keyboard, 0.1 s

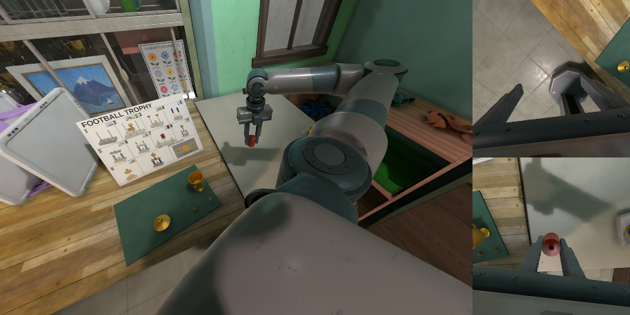R 69 494 516, 0 100 -1, 98 0 21, 35. L -502 312 -173, 0 100 0, 23 0 97, 128. Base. Head -55 50. Camera 707, 0 76 65, 100 0 0

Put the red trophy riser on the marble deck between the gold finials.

R> d26 r5 w10 x10
